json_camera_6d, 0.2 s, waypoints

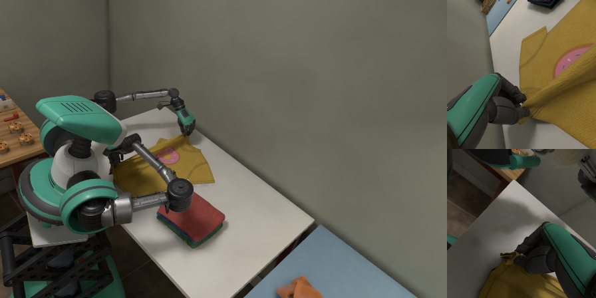R -491 69 1594, -18 77 61, -70 -54 48, 0, tips 15 40 125, 22 52 126, 2 50 126, -12 47 122, -27 49 109. L -204 -80 1863, -8 71 70, -70 -53 47, 0, tips 15 -39 126, 22 -55 127, 3 -51 127, -12 -47 122, -28 -49 109. Base. Camera 1197, 18 -77 -61
{"right": {"position": [-0.491, 0.069, 1.594], "rotation": [-0.695, 0.340, -0.633, -0.696, -0.537, 0.476], "gripper": 0.000, "thumb": [0.015, 0.040, 0.125], "index": [0.022, 0.052, 0.126], "middle": [0.002, 0.050, 0.126], "ring": [-0.012, 0.047, 0.122], "little": [-0.027, 0.049, 0.109]}, "left": {"position": [-0.204, -0.080, 1.863], "rotation": [-0.706, 0.454, -0.544, -0.704, -0.535, 0.467], "gripper": 0.000, "thumb": [0.015, -0.039, 0.126], "index": [0.022, -0.055, 0.127], "middle": [0.003, -0.051, 0.127], "ring": [-0.012, -0.047, 0.122], "little": [-0.028, -0.049, 0.109]}, "base": [0.000, 0.000, 0.000]}

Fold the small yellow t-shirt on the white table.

{"right": {"position": [-0.477, 0.061, 1.575], "rotation": [-0.702, 0.336, -0.628, -0.689, -0.543, 0.480], "gripper": 0.000, "thumb": [0.021, 0.083, 0.099], "index": [0.019, 0.027, 0.114], "middle": [0.006, 0.037, 0.118], "ring": [-0.012, 0.048, 0.122], "little": [-0.027, 0.049, 0.109]}, "left": {"position": [-0.186, -0.087, 1.844], "rotation": [-0.706, 0.455, -0.543, -0.704, -0.535, 0.467], "gripper": 0.000, "thumb": [0.021, -0.084, 0.100], "index": [0.019, -0.029, 0.114], "middle": [0.005, -0.036, 0.118], "ring": [-0.012, -0.047, 0.122], "little": [-0.028, -0.050, 0.109]}, "base": [0.000, 0.001, -0.001]}
